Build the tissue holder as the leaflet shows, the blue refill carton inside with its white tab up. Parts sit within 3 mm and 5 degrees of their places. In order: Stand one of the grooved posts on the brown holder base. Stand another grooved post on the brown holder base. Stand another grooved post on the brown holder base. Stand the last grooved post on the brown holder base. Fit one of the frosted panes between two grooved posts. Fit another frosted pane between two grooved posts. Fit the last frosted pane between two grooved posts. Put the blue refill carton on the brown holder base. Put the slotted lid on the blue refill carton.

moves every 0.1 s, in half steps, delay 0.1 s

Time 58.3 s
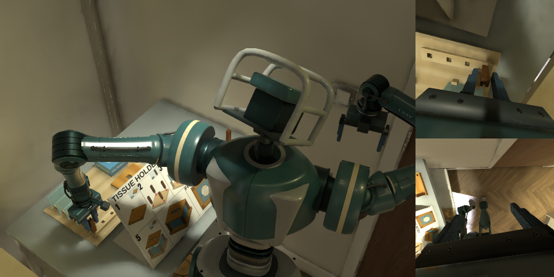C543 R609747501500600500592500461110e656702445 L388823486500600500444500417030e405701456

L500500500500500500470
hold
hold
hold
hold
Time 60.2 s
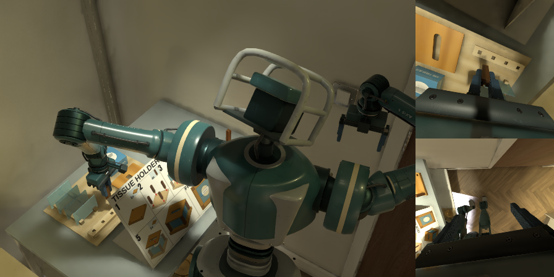C543 R609747501500600500592500461110e656702445 L401811515499600500459499409015e405694470

L543488604501478498500
L543488604500476500500
L544488602500474500500
L544488602500474500500
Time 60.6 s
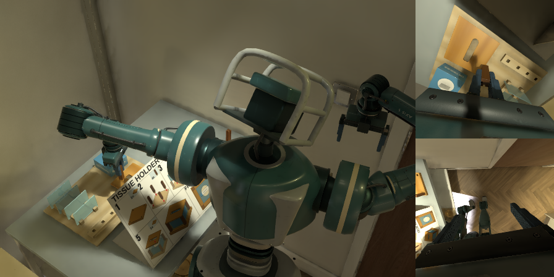C543 R609747501500600500592500461110e656702445 L410808537500600499475499403015e403700482

L546486603500472500500
L552486600502472501500
L557486595502472501500
L567486590502472501500
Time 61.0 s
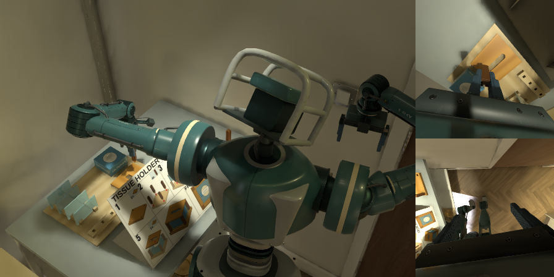C543 R609747501500600500592500461110e656702445 L420805558500600500496500400015e404710495

L575486583500470500500
L584486571500470500500
L592484560500470500500
L600484546502470501500
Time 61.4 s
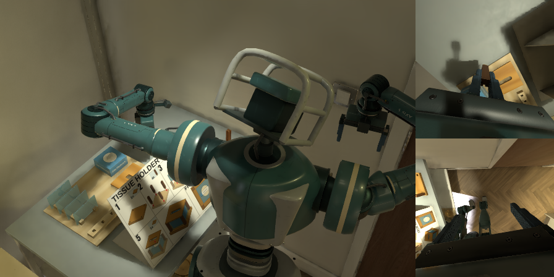C543 R609747501500600500592500461110e656702445 L436802575500600499517499402015e408722508

L606484536503472499500
L609486521501472498500e540532552
L611486511500472500500e544528552
L613486503500472500500e545526547
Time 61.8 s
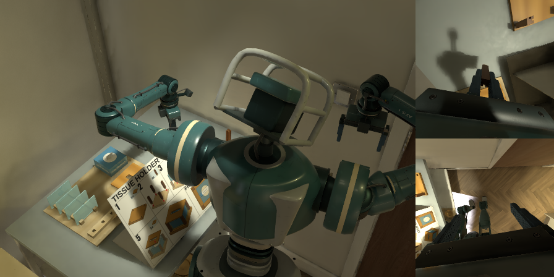C543 R609747501500600500592499461110e656702445 L458799582500600500538500407015e415731519

L613488498500472500500
L612488496500472500500
L612486496500474500500
L610486495501476498500
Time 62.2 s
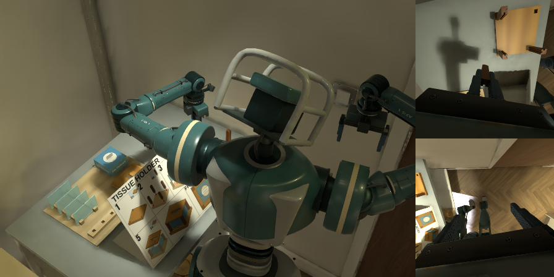C543 R609747501500600500592499461110e656702445 L482796582500600500556501417015e426737529

L613488494499476497500
L612488496498476499500
L612488496500478500500
L610488495500480500500e587506537
